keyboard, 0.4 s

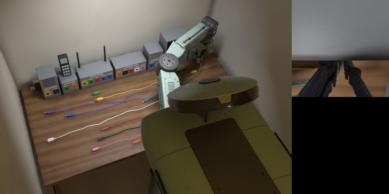R 372 1266 1264, -1 100 3, 92 0 39, 10. Base. Camera 2123, 4 79 61, 100 -6 0

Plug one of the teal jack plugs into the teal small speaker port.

> a4 w6 q1 x10
